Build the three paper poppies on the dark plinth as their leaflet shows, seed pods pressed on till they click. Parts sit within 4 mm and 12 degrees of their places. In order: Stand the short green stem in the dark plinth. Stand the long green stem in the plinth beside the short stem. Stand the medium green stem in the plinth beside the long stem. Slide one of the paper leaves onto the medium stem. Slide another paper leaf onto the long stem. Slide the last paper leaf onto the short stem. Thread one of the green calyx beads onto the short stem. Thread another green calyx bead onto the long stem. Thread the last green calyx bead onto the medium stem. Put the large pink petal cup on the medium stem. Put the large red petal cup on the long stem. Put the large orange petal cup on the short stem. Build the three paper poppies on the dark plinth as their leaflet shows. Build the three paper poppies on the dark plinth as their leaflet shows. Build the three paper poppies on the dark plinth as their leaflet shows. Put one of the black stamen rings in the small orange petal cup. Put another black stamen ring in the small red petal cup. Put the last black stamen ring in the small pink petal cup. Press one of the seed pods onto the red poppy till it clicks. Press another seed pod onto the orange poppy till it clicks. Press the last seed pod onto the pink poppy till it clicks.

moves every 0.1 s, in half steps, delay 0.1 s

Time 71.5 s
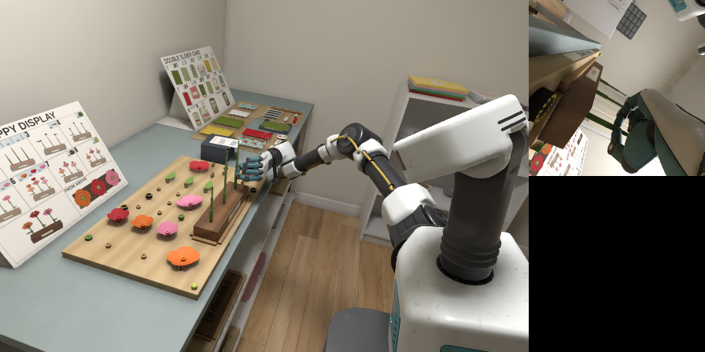C529 R494625474403504475524491403000t517537606i520555608m507545563r490543556l479539553e580584457

R502502497
R502508497
R502510497
R503508495
R503504495
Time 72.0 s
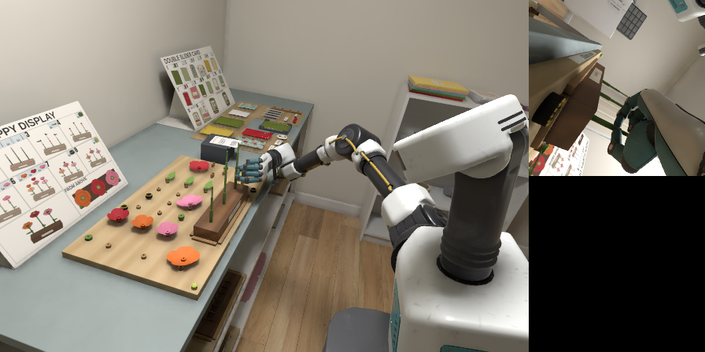C529 R493627474403504475524491403000t517537606i520555608m507545563r490543556l479539553e578585457

hold
R502496497
hold
Rt501507496i501492495l500499501
